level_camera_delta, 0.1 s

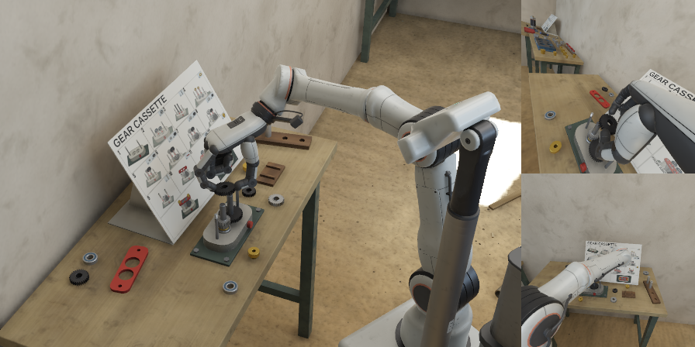R -92 1109 1346, -13 94 -30, -94 -21 -27, 25, tips 24 35 154, 23 99 158, 9 64 92, -14 60 82, -31 59 75. Base. Camera 1246, 0 62 79, 100 1 0

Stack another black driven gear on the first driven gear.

R511512513500500500485t501516496i503481492m500500498r499501499l501500499 B500500500
